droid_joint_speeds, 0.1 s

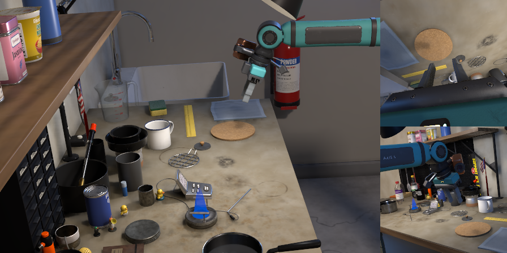R joints 7 12 77 3 68 -7, 863 -90 1050, 38 0 -93, 1 100 0, 43. Camera 973 1581 1672, 5 -92 -40, -100 -2 -7

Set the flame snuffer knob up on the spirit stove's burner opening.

[-0.20, 0.17, -0.10, -0.08, -0.40, 0.20, 0.61]
